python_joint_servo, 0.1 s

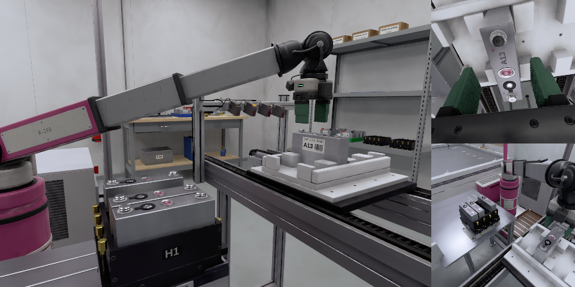R joints 36 107 232 242 0 -106 53, 731 -569 1025, 1 -1 -100, 100 2 1, 64. Camera 169 -1057 1071, 47 87 -16, 88 -48 0
arm.servo_j([0.622, 1.860, 0.232, 0.242, -0.002, -1.847, 0.927])
arm.gripper.move(0.064)

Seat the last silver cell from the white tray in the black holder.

arm.servo_j([0.621, 1.859, 0.233, 0.243, 0.003, -1.852, 0.921])
